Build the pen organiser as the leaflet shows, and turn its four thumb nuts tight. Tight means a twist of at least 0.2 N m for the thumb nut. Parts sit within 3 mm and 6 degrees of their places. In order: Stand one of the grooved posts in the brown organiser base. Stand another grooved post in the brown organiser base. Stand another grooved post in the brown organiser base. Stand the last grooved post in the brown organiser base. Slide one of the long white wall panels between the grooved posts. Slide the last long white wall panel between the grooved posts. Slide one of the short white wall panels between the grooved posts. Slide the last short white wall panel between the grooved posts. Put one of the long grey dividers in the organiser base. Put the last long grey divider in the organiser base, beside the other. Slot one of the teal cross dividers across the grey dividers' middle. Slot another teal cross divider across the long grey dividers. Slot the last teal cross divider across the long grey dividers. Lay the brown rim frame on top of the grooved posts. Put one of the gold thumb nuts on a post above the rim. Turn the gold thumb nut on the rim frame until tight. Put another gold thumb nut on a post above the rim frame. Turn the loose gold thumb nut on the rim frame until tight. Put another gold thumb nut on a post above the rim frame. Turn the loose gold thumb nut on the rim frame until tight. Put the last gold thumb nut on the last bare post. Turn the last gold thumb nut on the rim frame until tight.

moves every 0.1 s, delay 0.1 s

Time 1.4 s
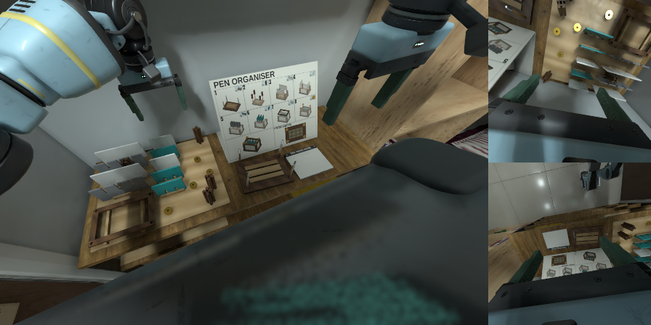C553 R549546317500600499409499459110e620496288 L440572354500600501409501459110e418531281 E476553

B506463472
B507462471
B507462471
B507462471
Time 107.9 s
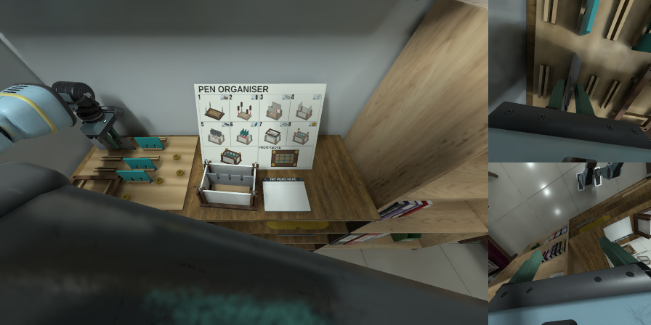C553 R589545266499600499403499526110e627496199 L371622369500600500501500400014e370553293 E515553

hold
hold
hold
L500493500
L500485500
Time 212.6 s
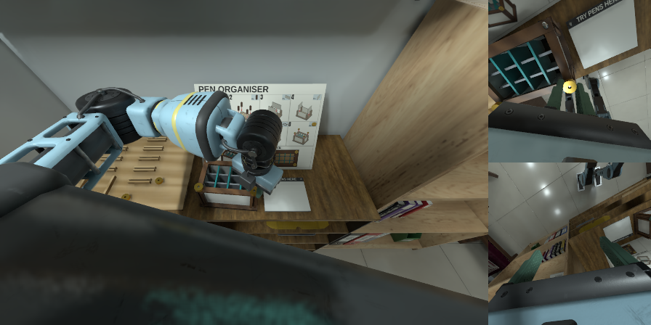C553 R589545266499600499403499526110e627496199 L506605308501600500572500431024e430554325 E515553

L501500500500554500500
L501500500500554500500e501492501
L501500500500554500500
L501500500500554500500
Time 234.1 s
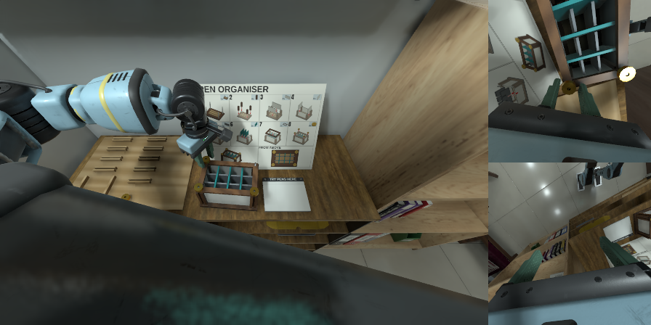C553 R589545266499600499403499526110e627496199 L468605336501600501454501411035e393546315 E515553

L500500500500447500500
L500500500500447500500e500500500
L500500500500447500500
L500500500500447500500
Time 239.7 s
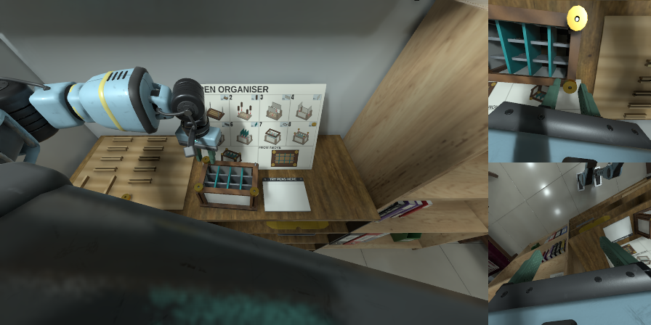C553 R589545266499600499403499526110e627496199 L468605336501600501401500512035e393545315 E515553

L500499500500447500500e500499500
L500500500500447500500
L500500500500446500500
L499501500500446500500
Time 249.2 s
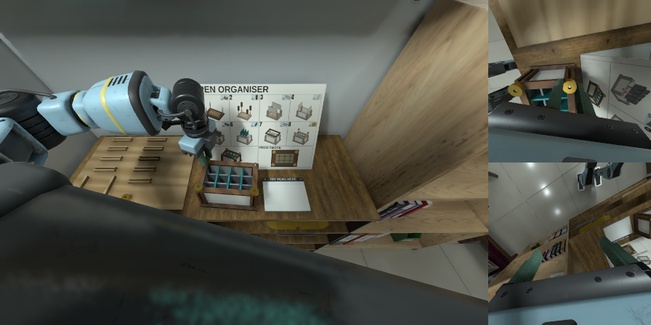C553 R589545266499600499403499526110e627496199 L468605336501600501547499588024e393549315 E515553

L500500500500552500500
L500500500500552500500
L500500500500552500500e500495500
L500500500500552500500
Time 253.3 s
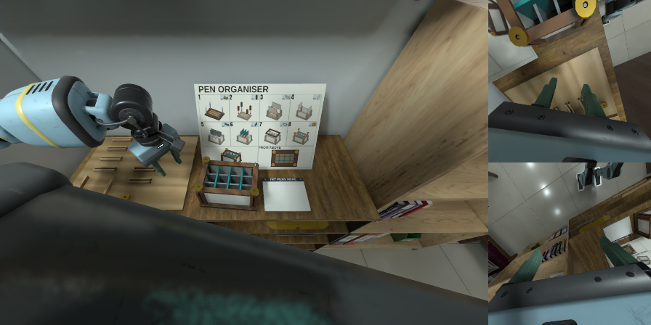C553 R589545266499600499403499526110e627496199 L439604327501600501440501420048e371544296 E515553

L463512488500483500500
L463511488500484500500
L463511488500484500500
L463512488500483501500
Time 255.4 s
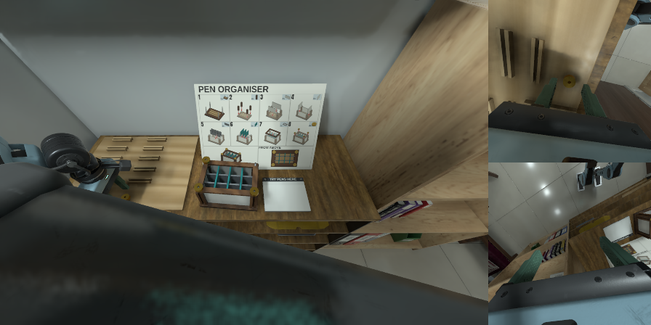C553 R589545266499600499403499526110e627496199 L398626314500600500502500400048e353540259 E515553

hold
L500502500
L500500500
L500500500500500500460
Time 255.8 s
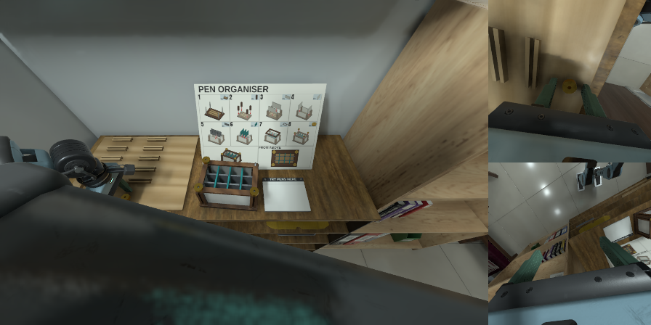C553 R589545266499600499403499526110e627496199 L398630314500600500502500400048e353541261 E515553

L500500500500500500460
L500500500500500500460
L500500500500500500470
hold
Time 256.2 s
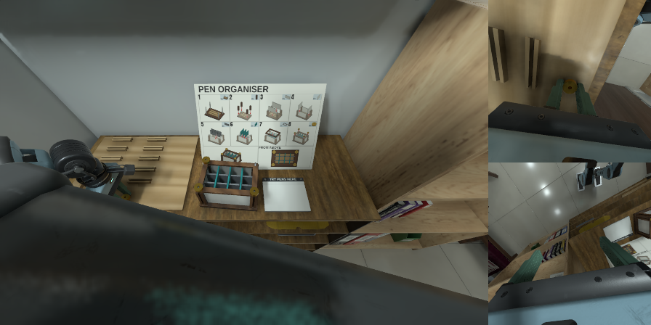C553 R589545266499600499403499526110e627496199 L398630314500600500502500400025e353541260 E515553

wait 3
L501493500
L504486501500499500500
L512482502500494500500
L521480504500489500500
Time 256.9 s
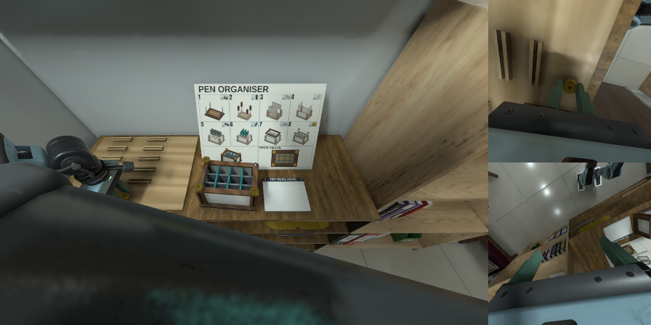C553 R589545266499600499403499526110e627496199 L399626314500600500504500400025e353541260 E515553

L529482506500485500500
L536485506500483500500
L538487506500482500500
L538487507500482500500
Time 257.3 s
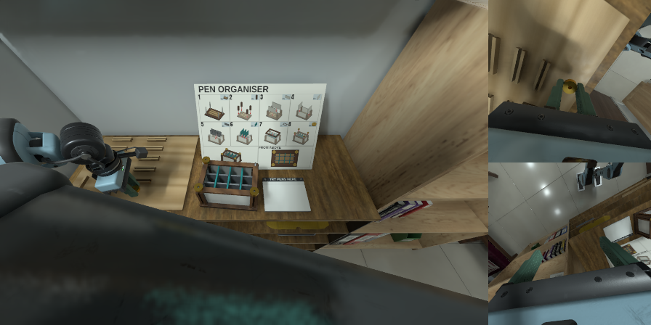C553 R589545266499600499403499526110e627496199 L413618316500600501527500404025e355542267 E515553

L539487507500481500500
L539487506499481500500
L538487507500482500500e520500536
L538487507500482500500
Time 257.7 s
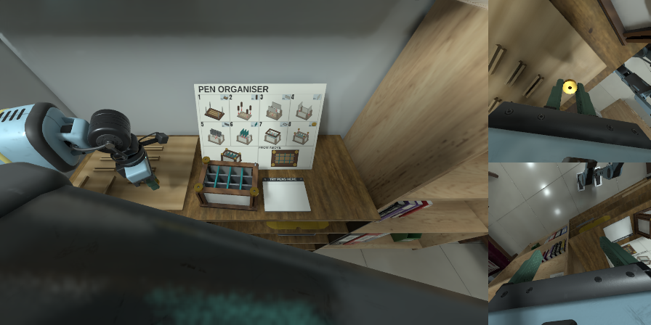C553 R589545266499600499403499526110e627496199 L430612319500600500553500415025e361545282 E515553

L538487507500481500500
L538488506500481500500
L539487507500482500500
L539487507500482500500
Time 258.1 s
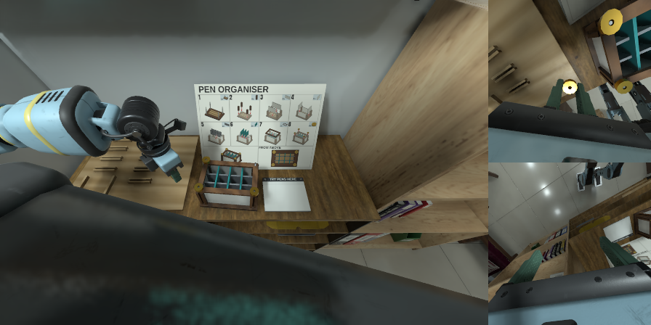C553 R589546266499600499403500526110e627496199 L447607322500600500575500434025e372545298 E515553

L539487506500481500500
L538487506501481500500e533494527
L538487507501481500500
L538488507500482499500
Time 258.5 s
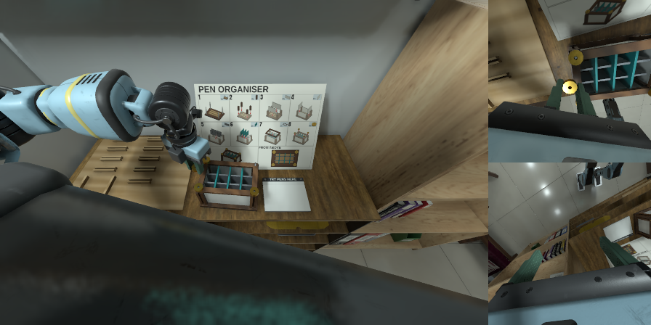C553 R589545266499600499403500526110e627495199 L464601325500600501591500457025e386544311 E515553

L539490507500482499500
L539491507500481500500
L539493506500481500500
L540495506501482500500
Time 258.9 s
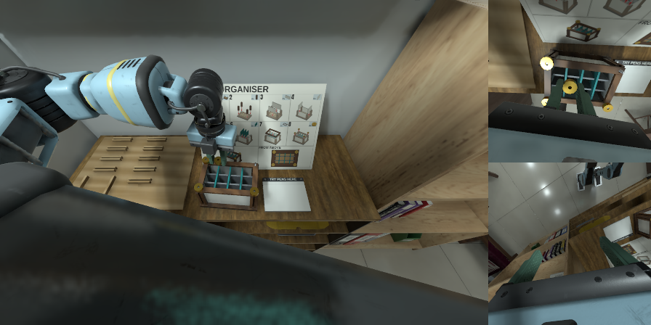C553 R589545266499600499403500526110e627496199 L481596328501600500599499485025e402542320 E515553

L540498507501482500500e539496512
L540499507500482500500
L537500507500483499500
L533501506501485499500
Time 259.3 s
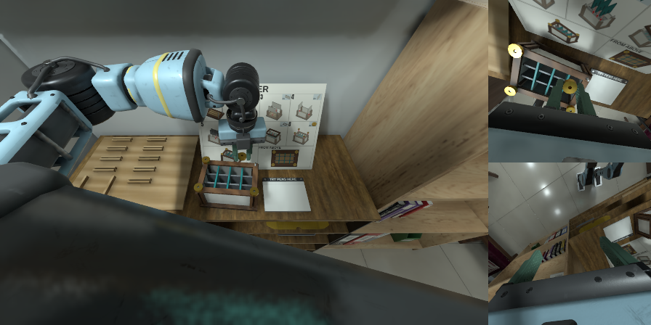C553 R589545266499600499403499526110e627496199 L499595331500600500599500513025e420541325 E515553

L522504504501490500500
L511506501500495500500
L504505500
L501503500
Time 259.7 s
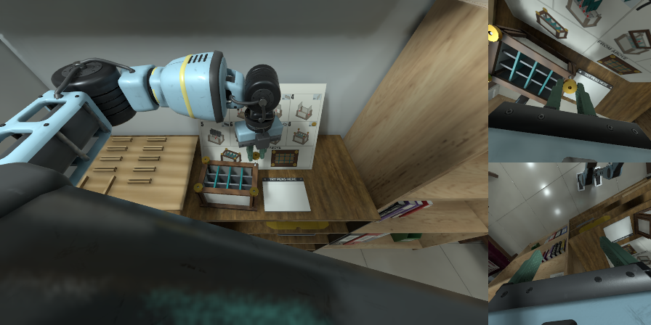C553 R589545266499600499403499526110e626496199 L507597332501600501597499526025e430542326 E515553

L500501500500500500500
hold
hold
L499505500
L499510500
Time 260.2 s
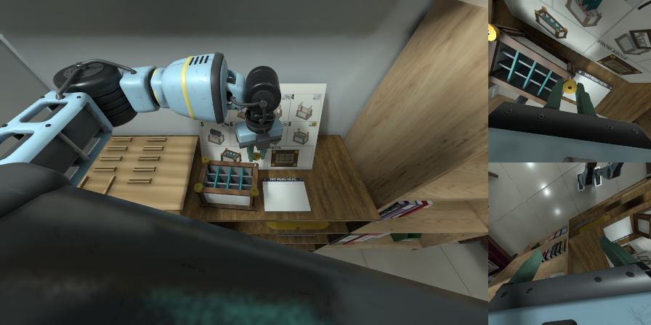C553 R589545266499600499403499526110e627496199 L508597332501600501597499526025e430543326 E515553

L500512499
L500510499
L500508500
L500506500
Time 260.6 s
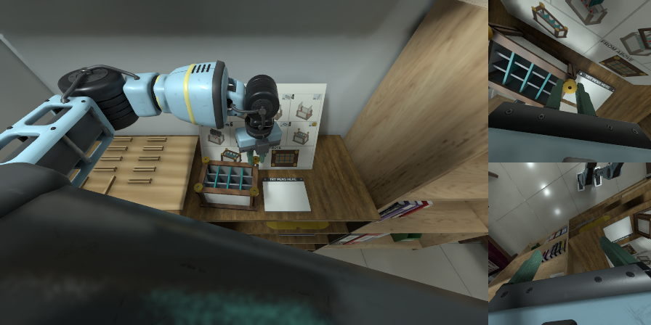C553 R589545266499600499403499526110e627496199 L507602332501600501597499526025e430545326 E515553

hold
hold
hold
L500502500
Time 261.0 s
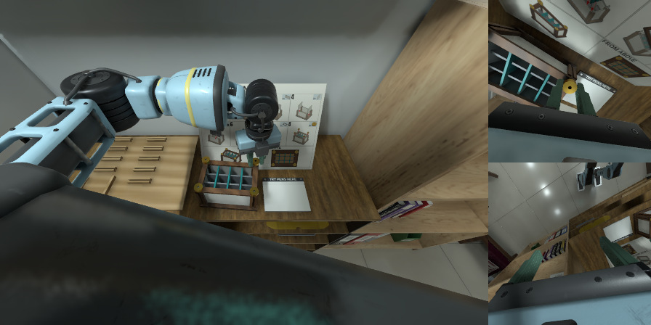C553 R589545266499600499403499526110e627496199 L507603332501600501597499526025e430546326 E515553

L500503500
L500504500
L500503500500503500500
L499502500500522500500
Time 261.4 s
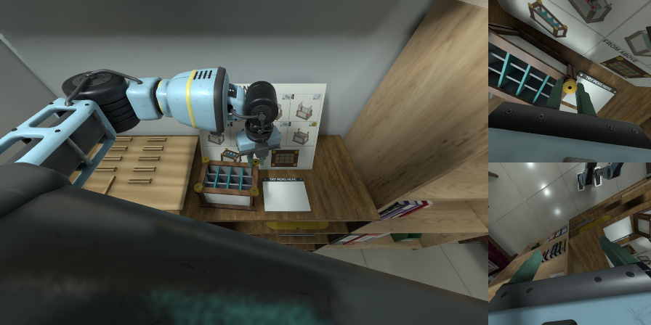C553 R589545266499600499403499526110e627496199 L508605332501600501597499525025e430546326 E515553

L499501500500542500500
L499501500500551501500
L500501500500552500500e501495500
L500501500500552500500
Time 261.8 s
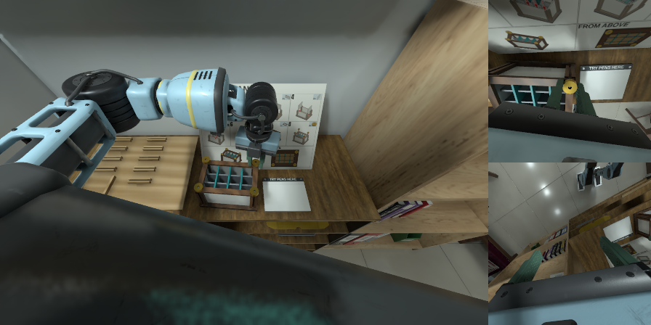C553 R589545266499600499403499526110e627496199 L507605332501600500593500464025e430546326 E515553

L500501500500552500500
L501501500500553500500
L501501500500553500500
L501501499500553500500
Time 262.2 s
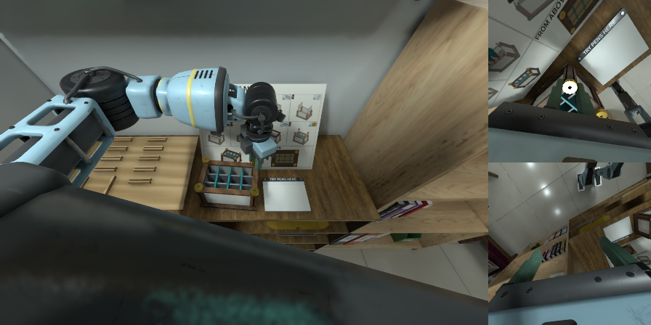C553 R589545266499600499403499526110e627496199 L507605333500600501539500408025e430545326 E515553

L501501499500552500500
L501501499500552500500
L502501498500553500500e500496500
L501501498500553500500
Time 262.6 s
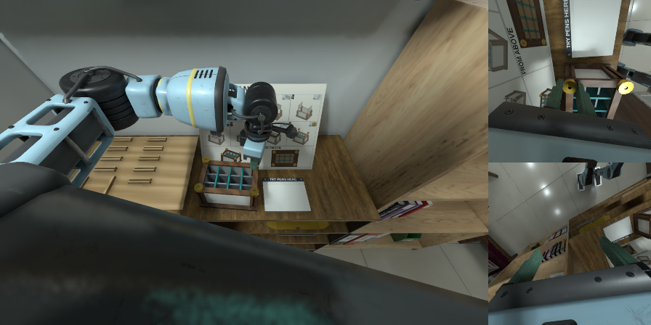C553 R589545266499600499403499526110e627496199 L507605333500600501462501407025e430545326 E515553

L501501497500553500500
L501501497500553500500
L501501497499553500500
L501501497499553500500
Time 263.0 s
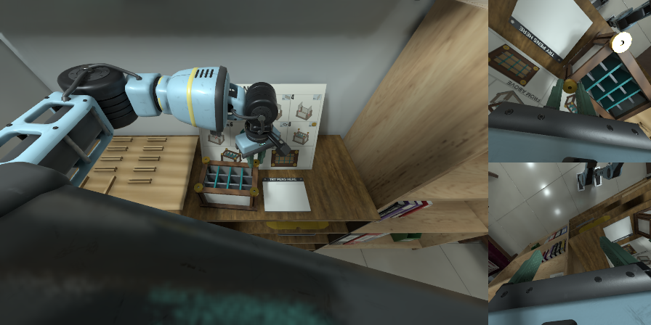C553 R589546266499600499403499526110e627496199 L507605333500600502407501463025e431544326 E515553

L500501496499553500500
L500501496499552500500e500497500
L499501496499552500500
L499501496499553501500
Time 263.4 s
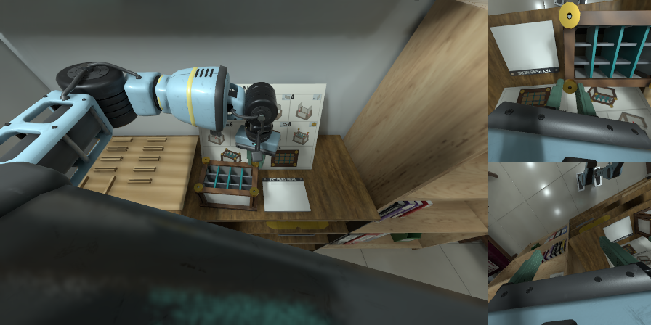C553 R589546266499600499403499526110e627496199 L508606333501600502409501541025e430543326 E515553

L499501496499551501500
L498501497499542501500
L498501497500529501510
L498501497500514501500
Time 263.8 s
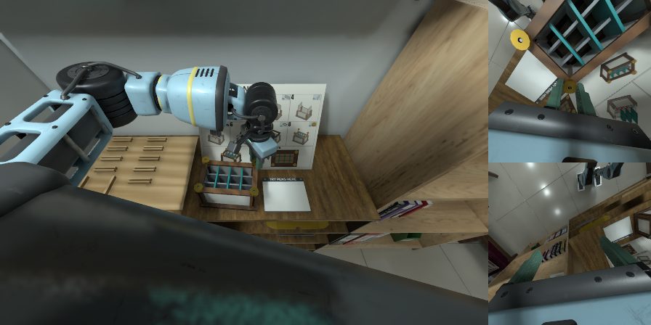C553 R589546266499600499403499526110e627496199 L508606333501600501455500589025e430543326 E515553

L498500498499498500500
L500499500499475500500
L501500501500456500500
L501500500500449500500e501498500
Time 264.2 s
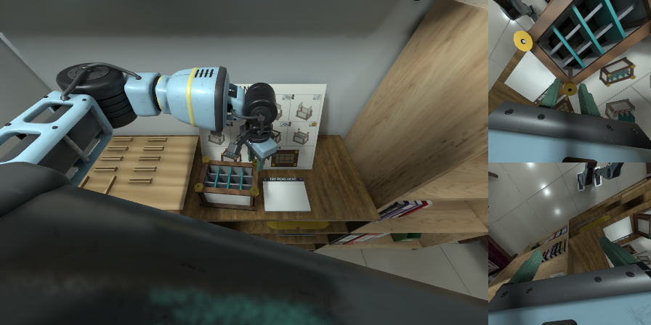C553 R589545266499600499403499526110e627496199 L508606332501600500439500580035e430543326 E515553

L500500500500447500500
L500499500500447500500
L500500500500447500500
L500500501500447500500
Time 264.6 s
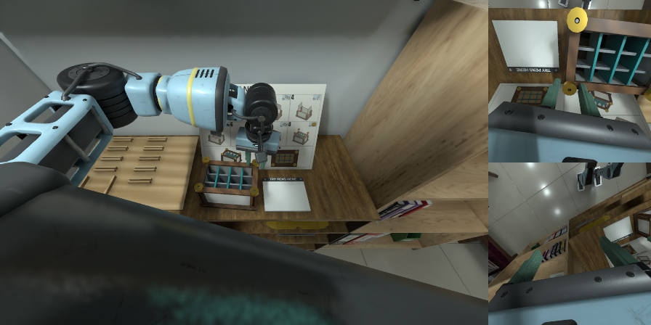C553 R589546266499600499403499526110e627496199 L508606333501600501401501512035e431543326 E515553

L500500500500447500500
L499500500500447500500e500499500
L500500500500447500500
L500499500500447500500
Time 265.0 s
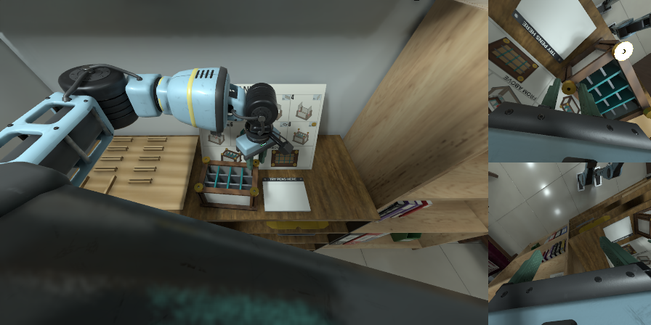C553 R589546266499600499403499526110e627496199 L507606333501600501423501436035e431544326 E515553

L500500500500447500500
L500500500500446499500
L500500500500446499500e499500500
L500500500500447500500
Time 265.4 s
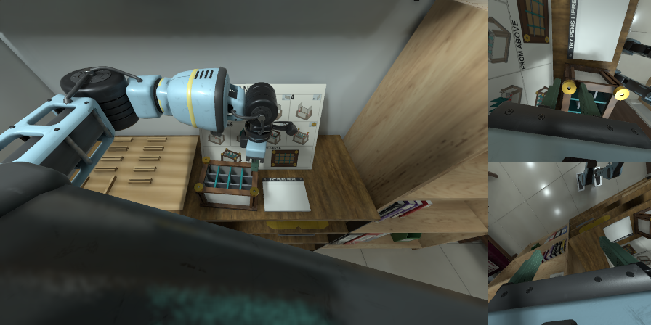C553 R589546266499600499403499526110e627496199 L507605333501600501494501400035e430545326 E515553

L500499500500447500500
L500500500500447500500
L500500500500447500500
L500500500500447500500
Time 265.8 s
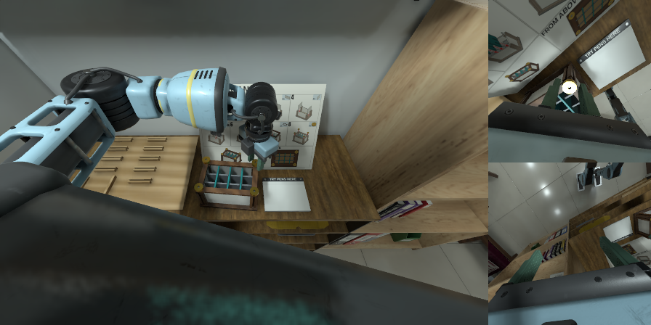C553 R589546266499600499403499526110e627496199 L507605333501600501568500427035e430545326 E515553

L500499500500447500500e500499500
L500500500500447500500
L500500500500447500500
L500500500500447500500
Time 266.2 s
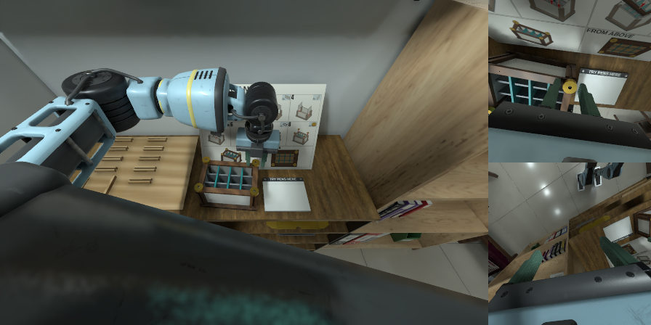C553 R589546266499600499403499526110e627496199 L507605333501600501600499499035e430546326 E515553

L500499501500447500500
L500500500500447500500e500500500
L500500500500449500500
L500500500500458500500
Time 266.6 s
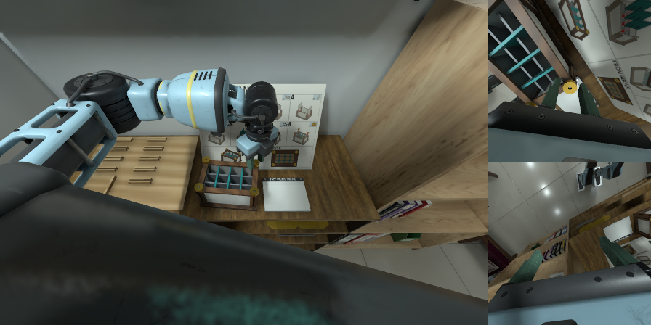C553 R589546266499600499403499526110e627496199 L507605333501600501570499572035e430547326 E515553

L500500500499469500486
L500500500500482500500
L500500500500492500500
L500500499500497500500
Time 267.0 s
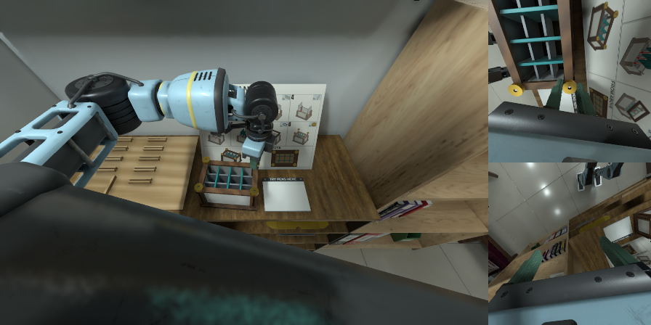C553 R589546266499600499403499526110e627496199 L507605333501600501536499593025e430548326 E515553

hold
L500500499500500500494
hold
L500500499500504500500
L500500499500523500500
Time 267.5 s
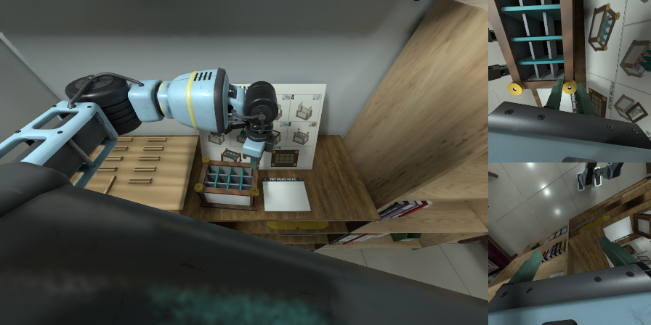C553 R589546266499600499403499526110e627496199 L507605333501600501535499594025e430548326 E515553

L500500499500544500500
L500500499500553500500
L500500499500555500500e500495501
L500500499500555500500
